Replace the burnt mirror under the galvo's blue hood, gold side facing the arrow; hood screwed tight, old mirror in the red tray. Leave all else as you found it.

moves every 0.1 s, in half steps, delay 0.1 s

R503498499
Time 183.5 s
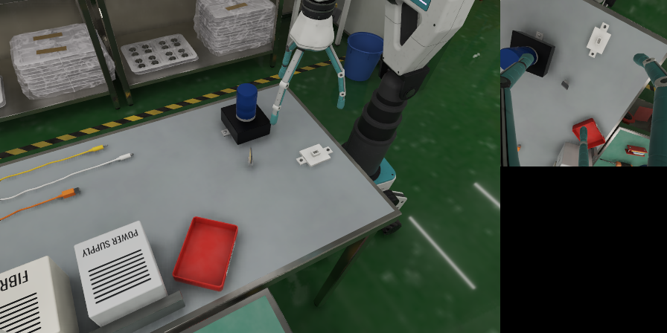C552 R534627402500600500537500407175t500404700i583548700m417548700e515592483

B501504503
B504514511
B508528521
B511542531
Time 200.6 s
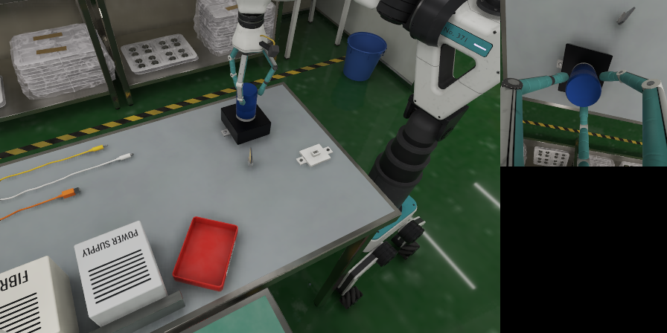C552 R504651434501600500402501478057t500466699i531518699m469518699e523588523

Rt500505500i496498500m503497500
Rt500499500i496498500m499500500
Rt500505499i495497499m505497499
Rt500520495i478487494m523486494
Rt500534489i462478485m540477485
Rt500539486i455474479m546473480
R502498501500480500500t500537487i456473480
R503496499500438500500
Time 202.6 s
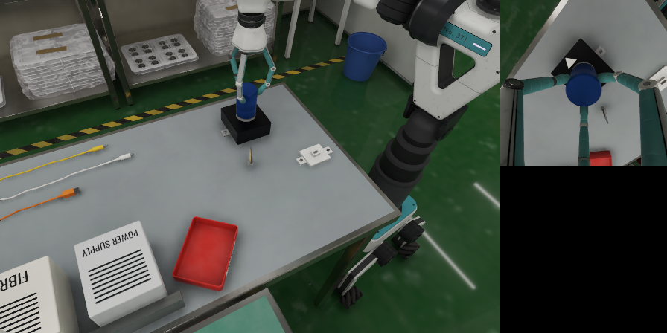C552 R504651435500600500580500440051t500469698i528515699m473517699e523588523

R506492496500364500500
R505492498498364499500
R505492498500364500500
R505492498500366500500i455474479m542474481e501500503
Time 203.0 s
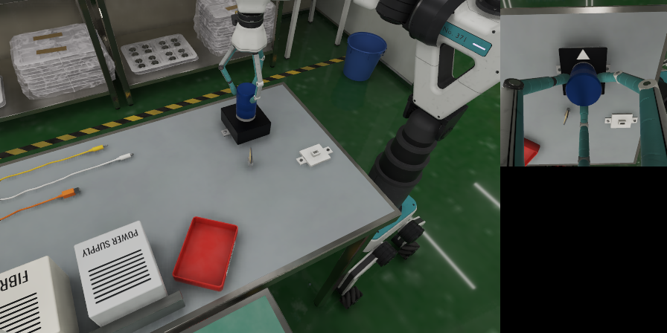C552 R504651435501600500599499515051t500469698i528515699m473517699e522589523

R506492496499366502500e502498501
R508492496498366499500e503498503
R507492498498364499500e503502503
R507490498498364499500e504500506
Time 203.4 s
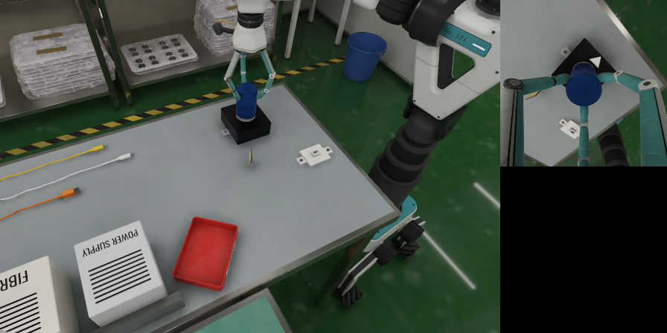C552 R504651434501600500558499581051t500469698i528515699m473517699e522589523

R507490498500384500500
R507490498499426502500m542473481
hold
hold
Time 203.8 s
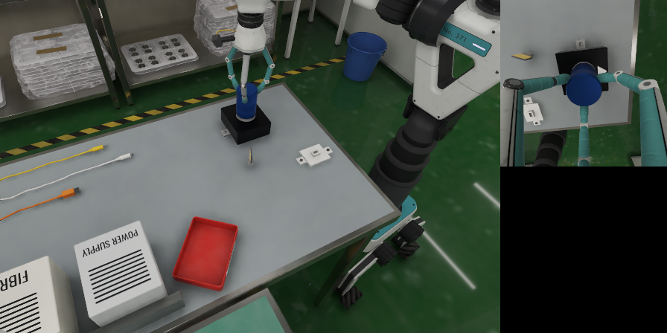C552 R504651434500600500511500599051t500469698i528516699m473517699e522589523

hold
hold
R504496499
hold
hold
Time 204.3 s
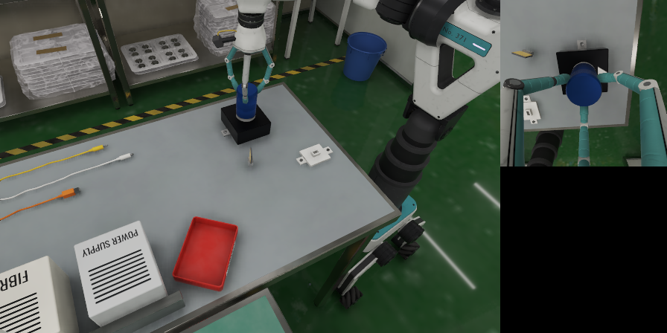C552 R504651434500600500510500600051t500469698i528516699m473517699e522589523

Rt500536488i455473479m542472480
R503498499
hold
hold
hold
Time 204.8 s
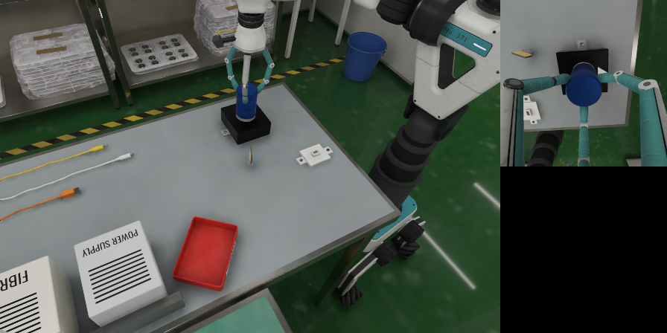C552 R504651434500600500510500600051t500469698i527516699m472517699e522589523

R504494499t500528492i465479486m533478487
R507490498500502500500t500510498i488493497m512492497
R507490498500504500500t500499500i501500500m499500500
R507492498500506500500t500499500i501501500m499500500
R504492499500510500500t500498500i500501500m498500500
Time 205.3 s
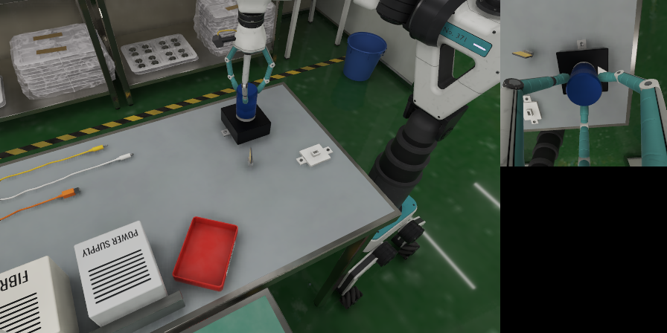C552 R504650434500600500511500599055t500467699i531517700m471518699e522589523

R504494499500520500500t500498500i500501500m498501500
R503496499500554500500t500495500i503502500m495503500
R504498499500590500500t500495500i504503499m496502500
R502498501500616500500t500496501i503502500
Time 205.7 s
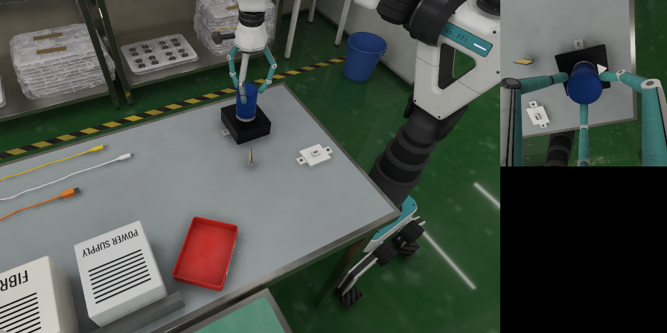C552 R504650434500600500538500593064t500462699i533519699m467520699e522589523

R502498501500628500500m499500500e503498503
R502498501500630500500
R504498499500632500500
R504498499500632500500
